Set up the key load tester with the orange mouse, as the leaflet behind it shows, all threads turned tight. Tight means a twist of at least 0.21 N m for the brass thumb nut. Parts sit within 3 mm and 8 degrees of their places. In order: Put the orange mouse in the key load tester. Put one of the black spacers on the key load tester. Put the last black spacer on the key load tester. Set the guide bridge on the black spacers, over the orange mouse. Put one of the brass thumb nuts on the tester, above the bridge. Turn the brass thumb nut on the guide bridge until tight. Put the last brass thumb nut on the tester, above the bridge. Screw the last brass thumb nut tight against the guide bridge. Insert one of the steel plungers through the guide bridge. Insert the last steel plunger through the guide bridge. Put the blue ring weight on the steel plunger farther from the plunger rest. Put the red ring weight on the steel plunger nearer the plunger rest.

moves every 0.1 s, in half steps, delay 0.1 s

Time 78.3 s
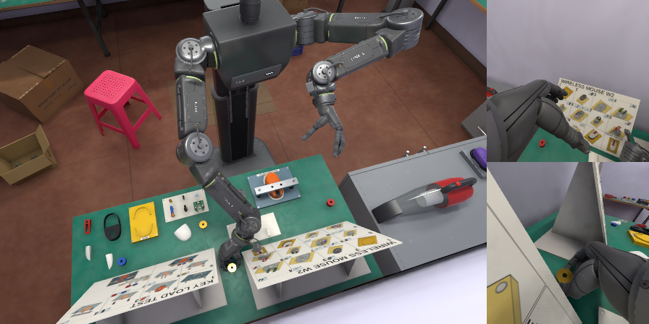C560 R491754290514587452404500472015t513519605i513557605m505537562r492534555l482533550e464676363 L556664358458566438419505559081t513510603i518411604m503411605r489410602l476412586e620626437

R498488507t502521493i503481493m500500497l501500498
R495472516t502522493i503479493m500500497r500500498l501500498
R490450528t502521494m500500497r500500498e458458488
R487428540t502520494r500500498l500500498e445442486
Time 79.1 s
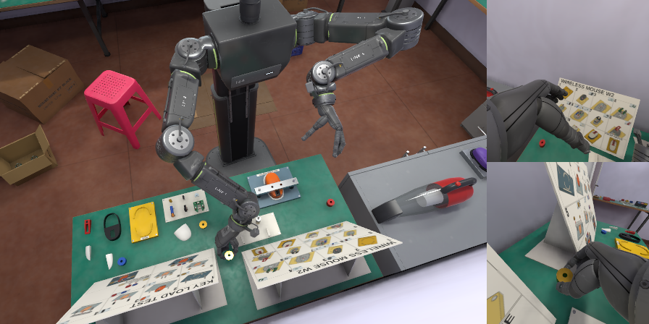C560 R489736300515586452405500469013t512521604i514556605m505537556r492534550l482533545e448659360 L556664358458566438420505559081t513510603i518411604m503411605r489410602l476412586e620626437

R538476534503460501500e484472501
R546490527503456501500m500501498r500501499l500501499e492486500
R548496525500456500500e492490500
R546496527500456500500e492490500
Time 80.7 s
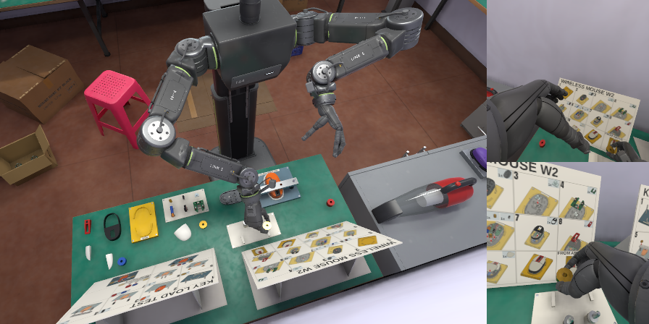C560 R523729321549587492485499401013t514521604i513556606m505538553r491536547l482535543e440655361 L556664358458566438419505559081t513510603i518411604m503411605r489410602l476412586e620625437

R527496546502456499500e496490499
R526496549502456499500e498488501
R528496548499454498500e501488497
R530494547499454498500
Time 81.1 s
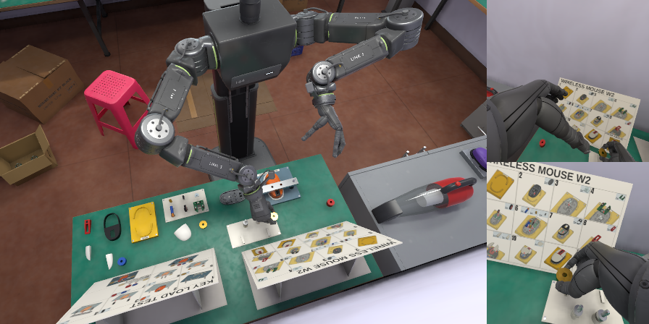C560 R529728329549587506513500401013t514521604i513556606m505538553r491536547l482535543e440653361 L556664358458566438419505559081t513510603i518411604m503411605r489410602l476412586e620625437

R528498550500454500500
R528494548500456500500
R528496548500456500500
R530496547500456500500
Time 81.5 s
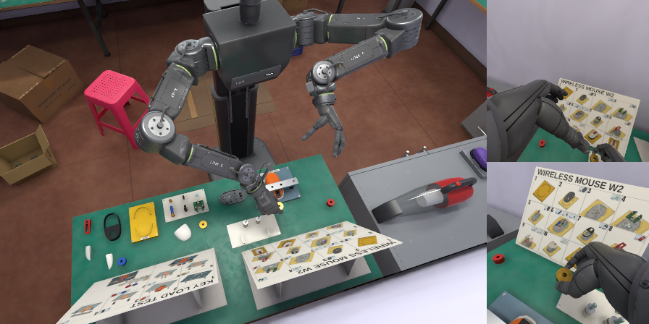C560 R534728340545587521544499410013t514521604i513556606m505538553r491536547l482535543e442650361 L556664358458566438419505559081t513510603i518411604m503411605r489410602l476412586e619626437

R530496547502456499500
R530496547502456499500
R528496548500456500500
R530496549500454500500
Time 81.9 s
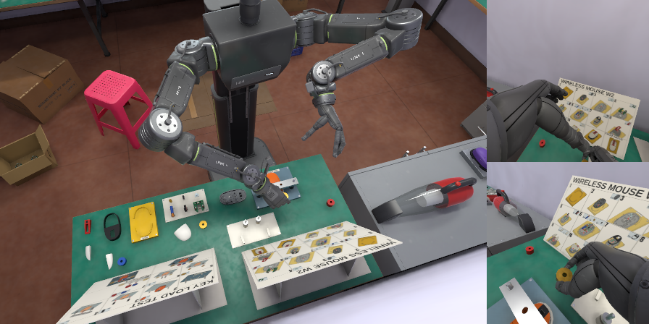C560 R539728347538587532565500424013t514521604i513556606m505538553r491536547l482535543e449645360 L556664358458566438419505559081t513510603i518411604m503411605r489410602l476412586e619626437

R530496549500454500500
R530496549500456500500
R530496547500456500500
R528496550501456502500e564480503
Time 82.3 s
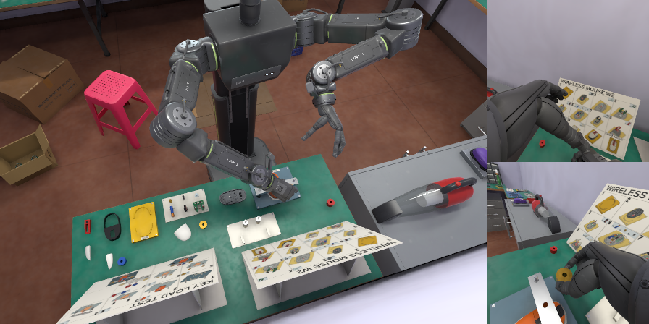C560 R545727356528587542584499446013t514521604i513556606m505538553r491536547l482535543e460640360 L556664358458566438419505559081t513510603i518411604m503411605r489410602l476412586e619626437

R528500548500456500500e562490504
R527508546500460500500e556504503
R522516535500470500500
R511514522500482500500t501520494
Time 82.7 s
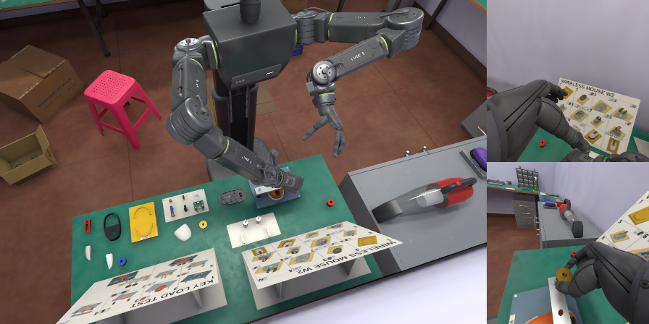C560 R550729366514587548596500472013t514521604i513556606m505538553r491536547l482535543e470639360 L557665358458566438419504559081t513510603i518411604m503411605r489410602l476412586e620626437

R503512510
R499508504
hold
hold
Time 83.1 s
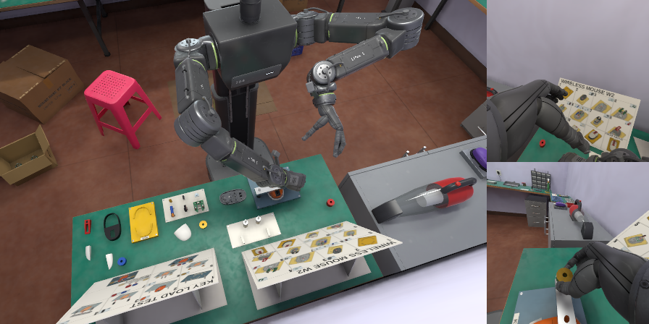C560 R551731367512587549597500475013t513521604i513556606m505538553r491536547l482535543e471641360 L557664358458566438419505559081t513510603i518411604m503411605r489410602l476412586e620626437

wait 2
R498502501
R498506501
R498508501498500501500
R501508502
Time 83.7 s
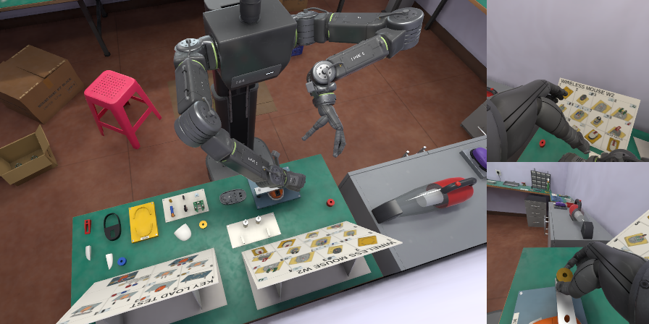C560 R551732367512587548597500475013t513521604i513556606m505538553r491536547l482535543e471642360 L557664358458566438419505559081t513510603i518411604m503411605r489410602l476412586e620626437

R501508502
R499510503
R498510501
R498510501
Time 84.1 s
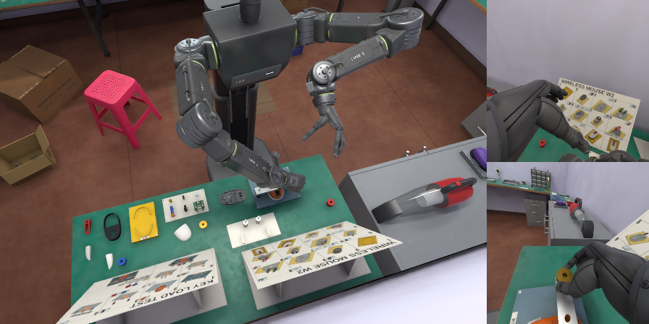C560 R551733367512587548597500475013t513521604i513556606m505538553r491536547l482535543e472643360 L557664358458566438419504559081t513510603i518411604m503411605r489410602l476412586e620626437

R499510503
R499512503
R499512503
R499510503
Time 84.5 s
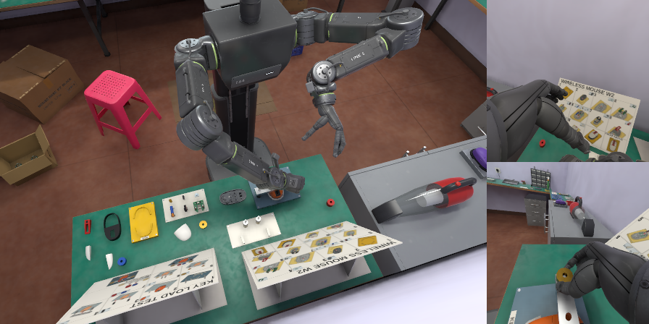C560 R551736367512587548597500475013t513521604i513556606m505538553r491536547l482535543e472645360 L557664358458566438419505559081t513510603i518411604m503411605r489410602l476412586e620626437

R498506501
hold
R499498503
hold
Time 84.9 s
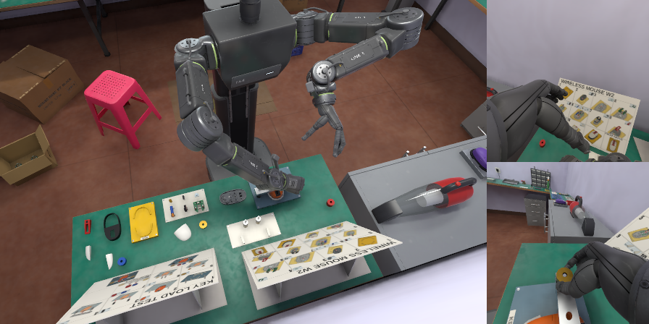C560 R551736366512587548597500475013t513521604i514556606m505538553r491536547l482535543e472646360 L556664358458566438419505559081t513510603i518411604m503411605r489410602l476412586e620626437

hold
hold
Rt503520493
hold
Rt502510498i501489497
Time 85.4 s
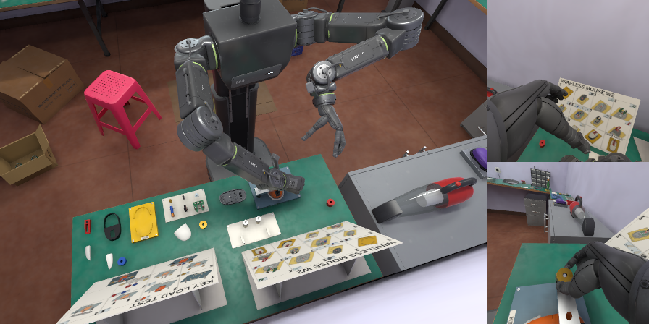C560 R551736367512587548597500475017t512519605i513559606m505538553r491536547l482535543e472646360 L557664358458566438419505559081t513510603i518411604m503411605r489410602l476412586e620626437

Rt500500501i500499500
Rt500499500i500501500
Rt500499500i500502500
Rt500498500i500502500
Rt500498500i500502500
Rt500493500i500508500m500499503r500500501l500499503
Rt500488500i500512500m500499506r500497503
Rt500488500i499512500m500498506r500498505l500499505
Rm500500505r500499503
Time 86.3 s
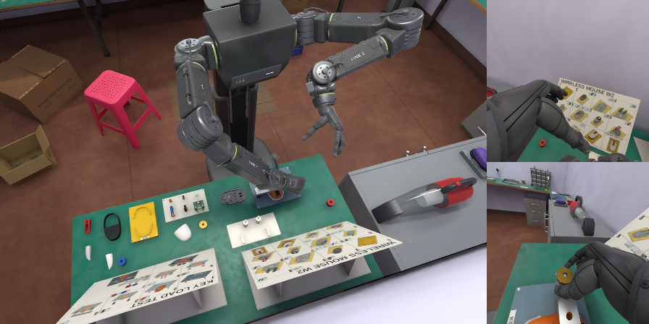C560 R551736367512587548597500475032t512509605i513570606m505536558r492534550l481534546e472646360 L557664358458566438419505559081t513510603i518411604m503411605r489410602l476412586e620626437

Rm500500504r500500502
Rr500500502
R497490497l501500501
R494476489r500500502
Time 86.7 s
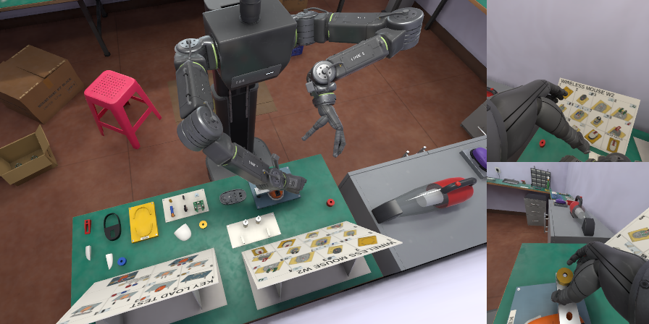C560 R551736367512587548597500475037t512505605i512573606m505536562r492534553l481534548e472645360 L557664358458566438419505559081t513510603i518411604m503411605r489410602l476412586e620626437

R496470489492500502500r500500502
R501474496478500505500l500500501
R504482505467500508500
R506488511463500509500r500500501l500499501
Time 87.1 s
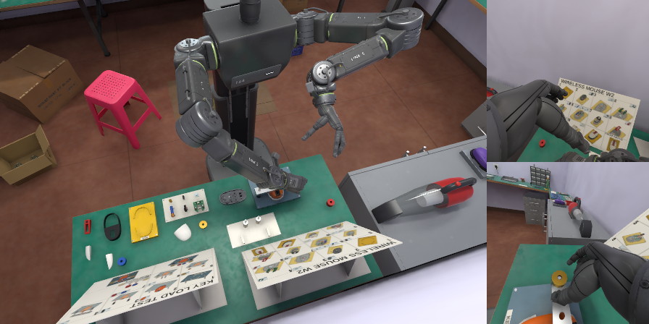C560 R551732365511591541597500475037t512505605i512573606m505536562r492534555l482534549e473639361 L556664358458566438419505559081t513510603i518411604m503411605r489410602l476412586e620626437

R509490514461500510500
R509492514461500510500
R508492512461500510500
R506492513461500510500
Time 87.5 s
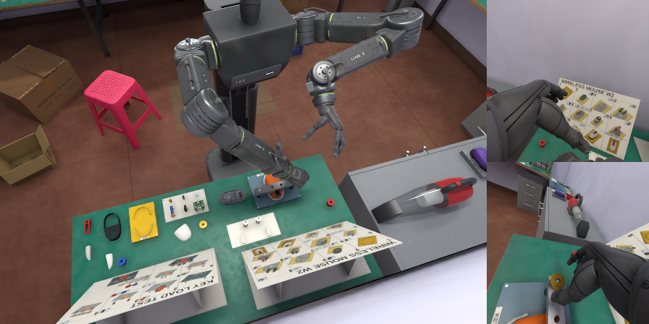C560 R552731366504599514597500475037t512505605i512573606m505536562r492534556l482533550e479631364 L557664358458566438419505559081t513510603i518411604m503411605r489410602l476412586e620626437

R503494510469500508500e533478517
Re515490508
R499498503492500502500
hold
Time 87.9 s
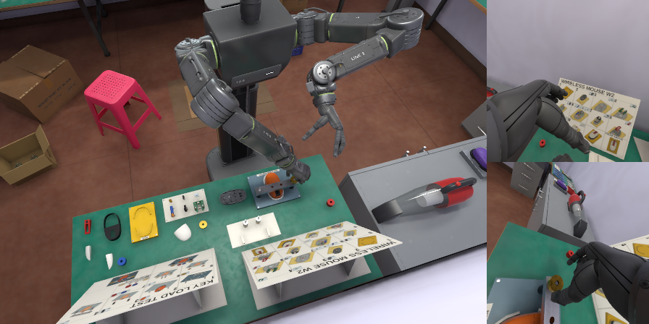C560 R553730367500600501597500475037t512505605i512573606m505536562r492534556l482533550e483628366 L557664358458566438419505559081t513510603i518411604m503411605r489410602l476412586e620626437

hold
hold
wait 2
R501500504
hold
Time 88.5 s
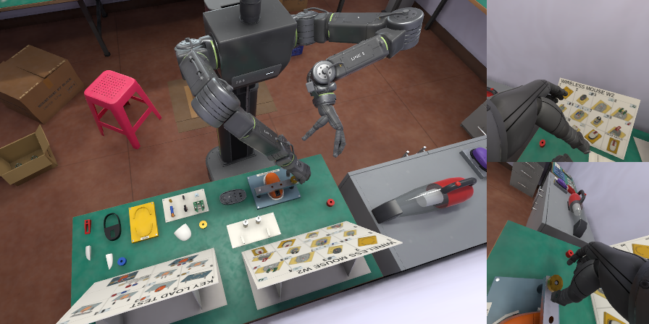C560 R553730367500600500597500475037t512505605i512573606m505536562r492534556l482533550e484628366 L557664358458566438419505559081t513510603i518411604m503411605r489410602l476412586e620626437

hold
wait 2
Ri501501500m500500501
Rt500497500i502505500m500501510
Rt500491500i504511500m499512530
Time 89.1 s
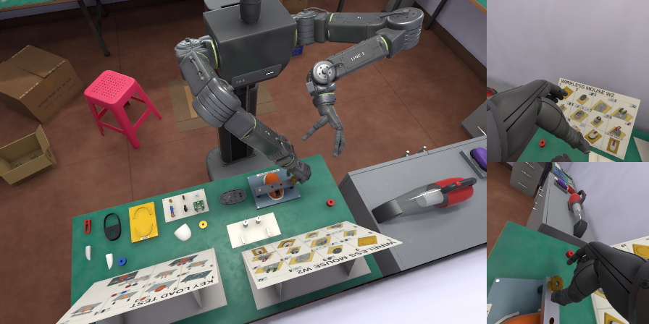C560 R553730367500600500597500475038t512504605i513575606m505536564r492534556l482533550e484628367 L557664358458566438419505559081t513510603i518411604m503411605r489410602l476412586e620626437

Rt500487499i505513499m499531539
Rt500488498i506510498m500549531
Rm501538514
Rm501524502
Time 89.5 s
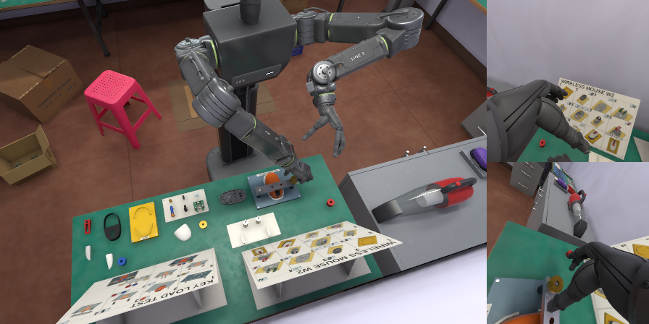C560 R553730367500600500597500475079t512491603i519586605m505579605r492534556l482533550e484628367 L557664358458566438419504559081t513510603i518411604m503411605r489410602l476412586e620626437

Rm501511500
hold
Rt500507502i500500499m500496500
Rt500511502i500494500m500489500
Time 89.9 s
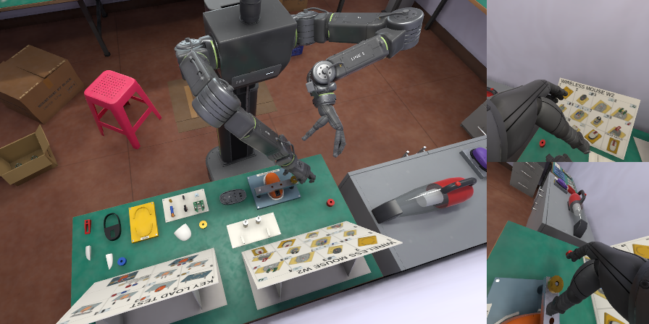C560 R553730367500600500597500475080t512491603i520585606m505588605r492534556l482533550e484628367 L557664358458566438419504559081t513510603i518411604m503411605r489410602l476412586e620626437

Ri500491500m500488500
Rm500494500
Rt500503500i500498499m500495500
Rt500503500i500498500m500496500
Rt500503500i500498500
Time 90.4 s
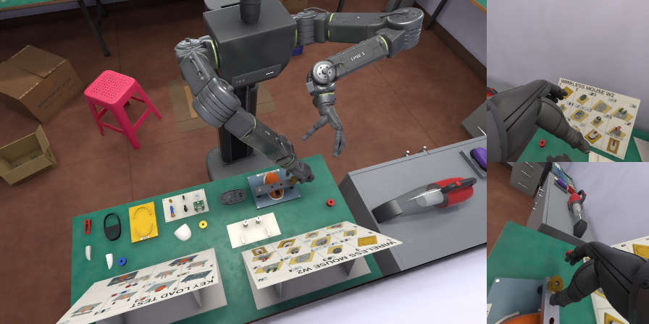C560 R553730367500600500597500475061t512501605i520576606m505575605r492534556l482533550e484628367 L557664358458566438419504559081t513510603i518411604m503411605r489410602l476412586e620626437

Rt500503500
Rt500503500m500498500
Rt500500499m500500499
Rt500502500m500498500
Rt501511500i500495500m500495500r500500498l500500498
R498500501t500501500i500499499m500501500r500501500l501500500
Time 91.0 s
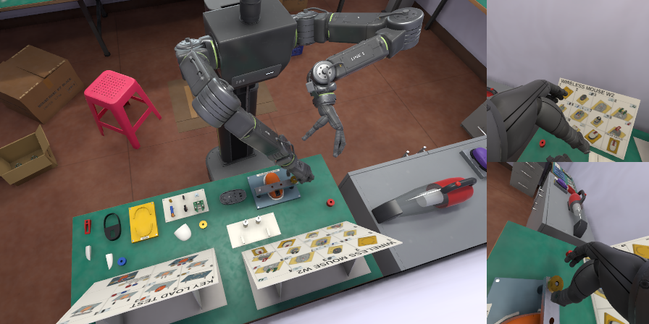C560 R553730367500600500597500475049t513509605i520572606m505570605r492534555l482533549e484628367 L557664358458566438419504559081t513510603i518411604m503411605r489410602l476412586e620626437

R498510501r500500501e493520492
R496522501i500502500r500500501l500500501e487536485
R496530501e486546483
R498532501e491546486
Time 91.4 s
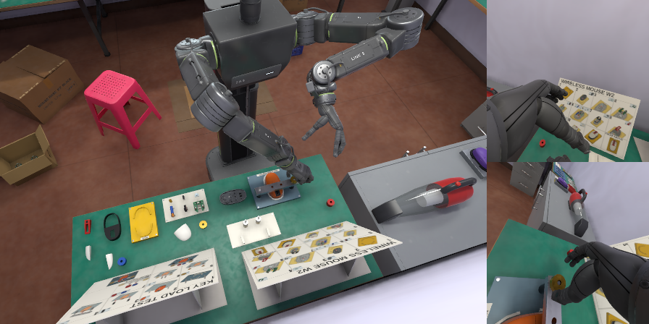C560 R553733367500600500597500475055t512506604i520573605m505574605r492534556l482533550e482633365 L557664358458566438419504559081t513510603i518411604m503411605r489410602l476412586e620626437

R506522500e500536492
R516510499e508524498
R523502505e511516501
R523500514e513514502
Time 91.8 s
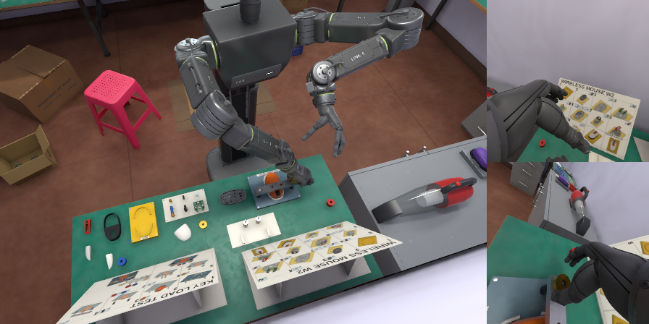C560 R555737367500600500597500475058t512503604i520573605m505574605r492534556l482533550e483638364 L557664358458566438419505559081t513510603i518411604m503411605r489410602l476412586e620626437

R526498515e513514502
R528498510
R529500499t501507501
R528498489t500508501
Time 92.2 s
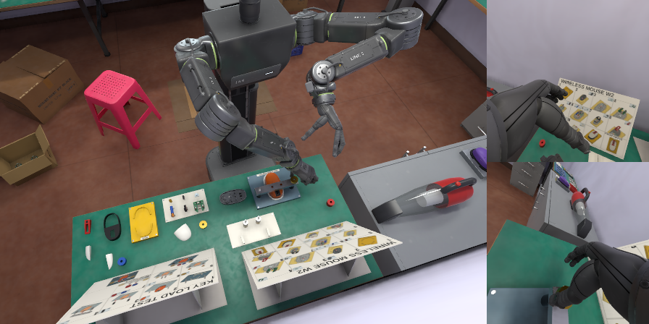C560 R560737368500600500597500475061t515499604i520573605m505574605r492534556l482533550e486639364 L556664358458566438419505559081t513510603i518411604m503411605r489410602l476412586e619626437

R519498481t498510501e514506504
R511498474499498498500t496509500e502508499
R497498471t494507499e492506496
R485500473t492503499e486504494
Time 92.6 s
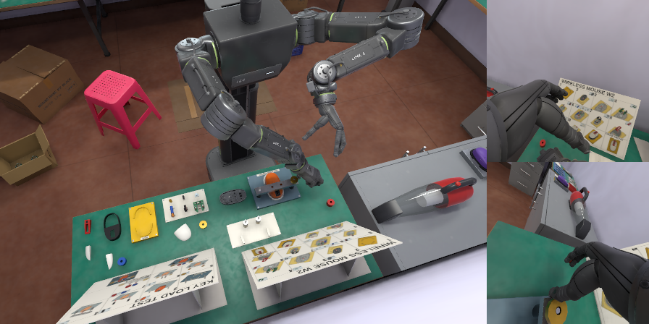C560 R563737365500600500597500475050t517511605i520573605m505574605r492534556l482533550e487640365 L557664359458566438419504559081t513510603i518411604m503411605r489410602l476412586e620626437

R474500479t492499499e476504491
R469500489t492495500e469506489
R467500502500500500500t494491500e462510487
R468500512t497488500e462516487
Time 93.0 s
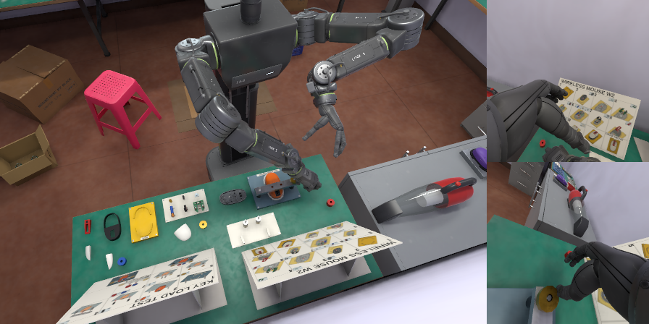C560 R559737362500600500597500475046t506515604i520573605m505574605r492534556l482533550e482641363 L557665358458566438419504559081t513510603i518411604m503411605r489410602l476412586e620626437

R476500522t501486500e469522489
R486500529t503487500
R498500532t505490500
R510498532t508494501e499522498
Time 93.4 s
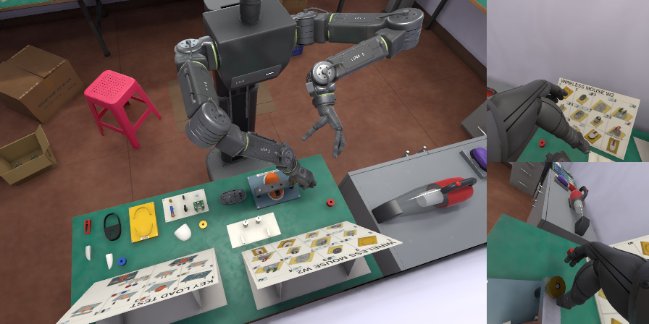C560 R556737366500600500597500476061t503500603i520573605m505574605r492534556l482533550e478644361 L556664358458566438420505559081t513510603i518411604m503411605r489410602l476412586e620626437

R520498523t510498501
R526498515t512502501
R528500502t510506501e523512505
R527500492t506508501e518510505
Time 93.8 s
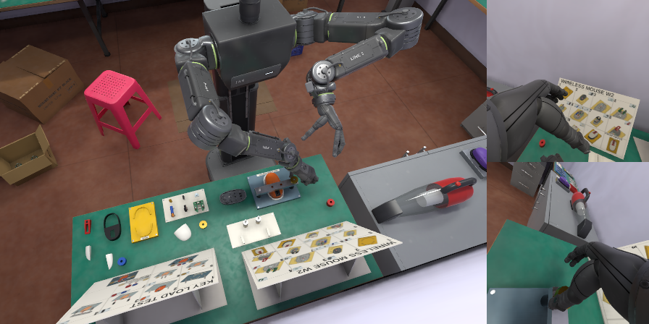C560 R561737368500600500597500475063t518498604i520573605m505574605r492534556l482533550e480647362 L556664358458566438419505559081t513510603i518411604m503411605r489410602l476412586e619626437

R519500481t501508501e511510503
R509498474t499508501e504504501
R496498474t497506500e493502498
R486498475t493504500e486504496
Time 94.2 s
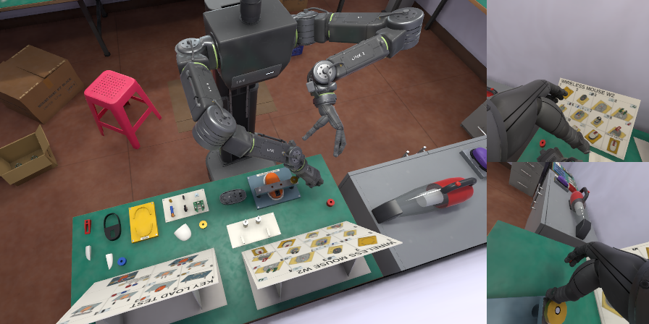C560 R563737365500600500597500475054t522507605i520573605m505574605r492534556l482533550e481648362 L557664359458566438419504559081t513510603i518411604m503411605r489410602l476412586e620626437

R477500480t491501500e475508493
R469500489t489497500e468512491
R465502501t490492500
R466504511t490486500
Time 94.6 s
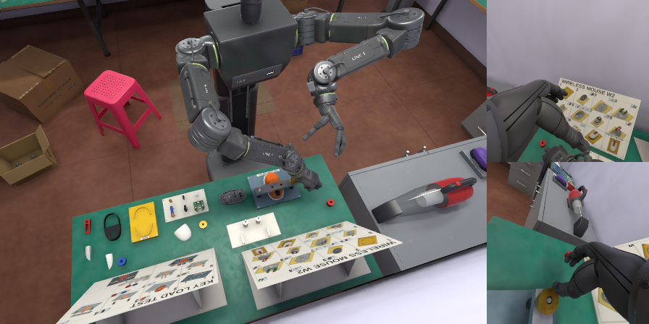C560 R559736362500600500597500475041t511520604i520573605m505574605r492534556l482533550e476649361 L557665358458566438419504559081t513510603i518411604m503411605r489410602l476412586e620625437

R471504522t494481500
R480502531t499478500
R494500535t503482499
R510498532t509489499
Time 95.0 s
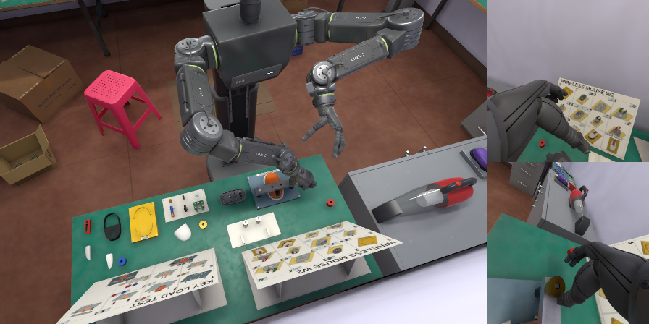C560 R556737365500600500597500476061t505499603i520573605m505574605r492534556l482533550e472651360 L556664358458566438420505559081t513510603i518411604m503411605r489410602l476412586e620625437

R520500523t508496500
R525502513t507501500
R525500500t504506501
R524498490t502508501
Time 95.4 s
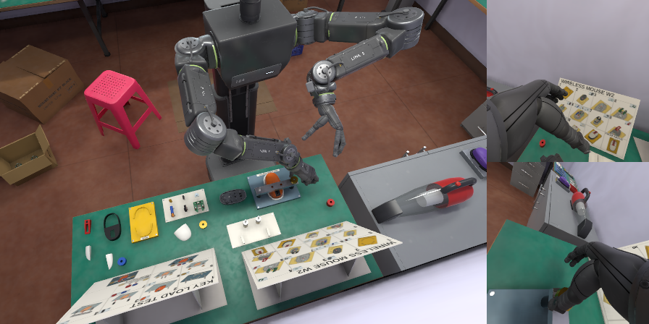C560 R561737368500600500597500475065t516496603i520573605m505574605r492534556l482533550e476652361 L556664358458566438419505559081t513510603i518411604m503411605r489410602l476412586e620625437

R517498480t499510501e511504503
R509498474t496510501e504510501
R497500471t494509500
R487500471t493507500
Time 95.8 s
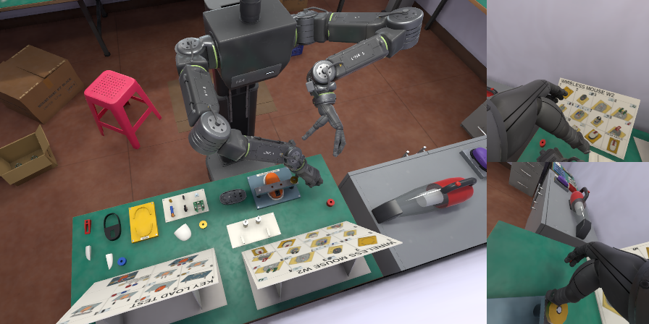C560 R563737365500600501597500475054t521506604i520573605m505574605r492534556l482533550e477653361 L557664359458566438419505559081t513510603i518411604m503411605r489410602l476412586e620626437

R476500476t491502500
R469500487t490497500
R465502501t488492500
R466502513t491487500
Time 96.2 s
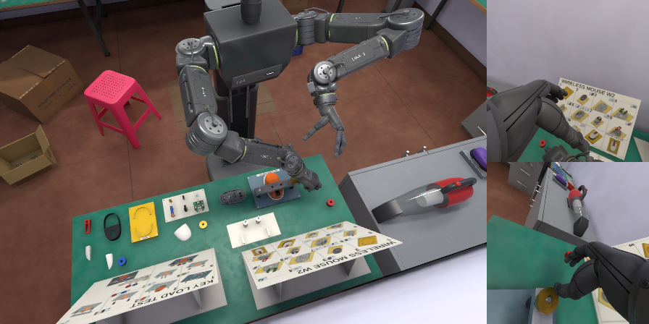C560 R560737362500600500597500475043t511518604i520573605m505574605r492534556l482533550e474652360 L557665358458566438419504559081t513510603i518411604m503411605r489410602l476412586e620626437

R474502523t496484500
R482500529t500484500
R481500527t503488500
R477498522t506493500
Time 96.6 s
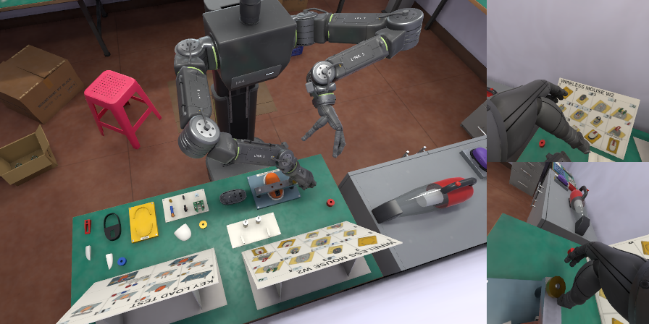C560 R555737365500600500597500476060t504501603i520573605m505574605r492534556l482533550e470654360 L556664358458566438420505559081t513510603i518411604m503411605r489410602l476412586e619626437

R480498510t508499501
R487500504t507504501
Rt505506501
hold
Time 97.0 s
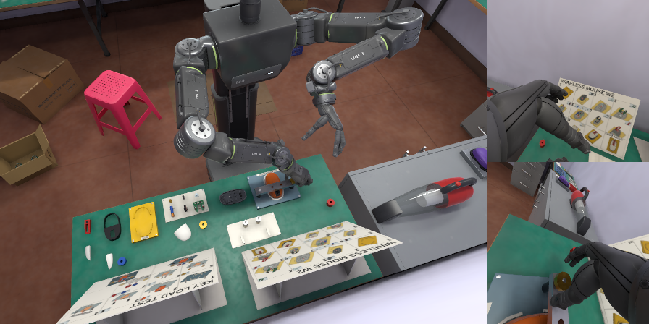C560 R553737367500600500597500475058t512502604i520573605m505574605r492534556l482533550e467655359 L557664358458566438419504559081t513510603i518411604m503411605r489410602l476412586e619626437

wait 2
R499498503
R503498501
R506498500
R510498499
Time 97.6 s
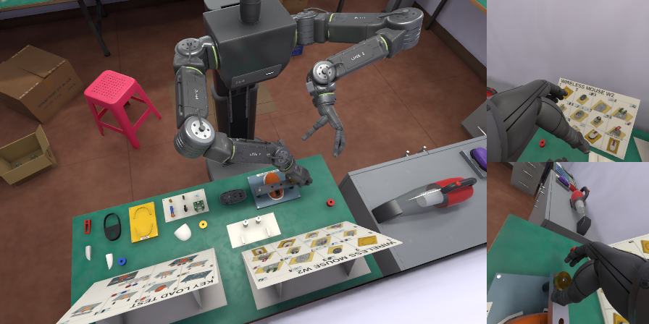C560 R553737367500600500597500475056t513505604i520573605m505574605r492534556l482533550e468655359 L557664358458566438419505559081t513510603i518411604m503411605r489410602l476412586e620626437

R512498498
R511498503
R511498507
R509498510t500504500
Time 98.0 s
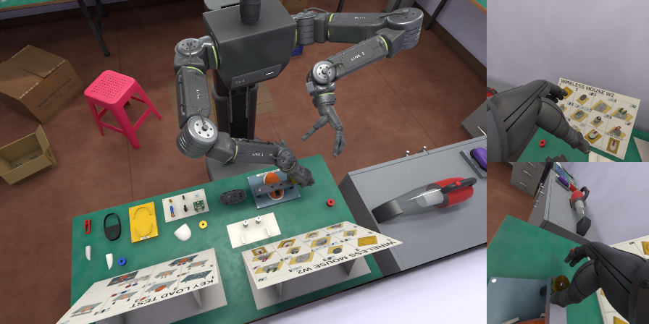C560 R555737366500600500597500475060t513501604i520573605m505574605r492534556l482533550e470655360 L556664358458566438419505559081t513510603i518411604m503411605r489410602l476412586e620626437

R512500511t500505500
R511500509t500507501
R513498508
R514498504t500509501
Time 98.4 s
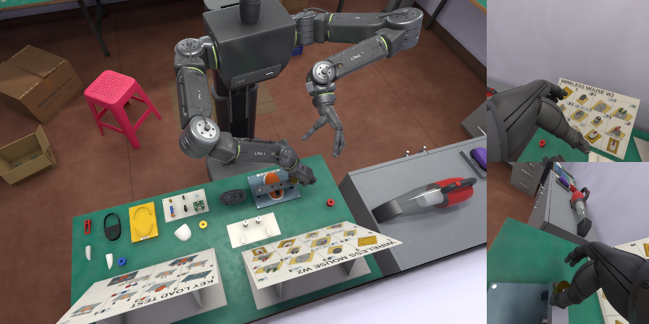C560 R557737368500600500597500475061t512500604i520573605m505574605r492534556l482533550e471655360 L556664358458566438419505559081t513510603i518411604m503411605r489410602l476412586e619626437

R516500503t500511500e518494503
R515500502t499512500
R514498498t498512500
R511498494t497510500
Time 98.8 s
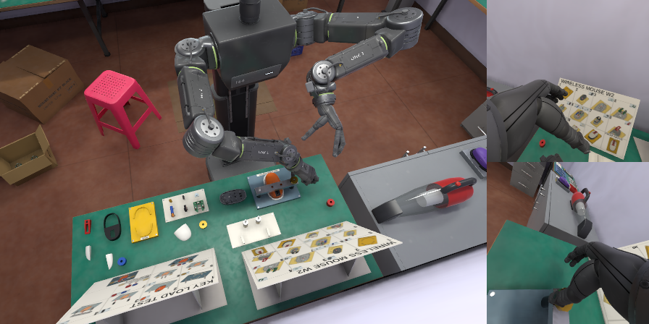C560 R560737369500600500597500475056t516504604i520573605m505574605r492534556l482533550e475655360 L556664358458566438419505559081t513510603i518411604m503411605r489410602l476412586e620626437

R510498491t496507500
R508500491t495504500
R505500490t494502500
R503500489t494499500
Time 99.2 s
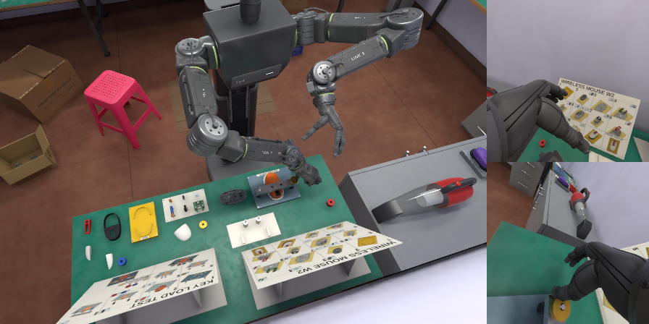C560 R562737367500600500597500475049t515512605i520573605m505574605r492534556l482533550e476654361 L557664358458566438419504559081t513510603i518411604m503411605r489410602l476412586e620626437

R500500485t494497500
R498500486t495496499
R496500487t495494499
R491500486t495493499
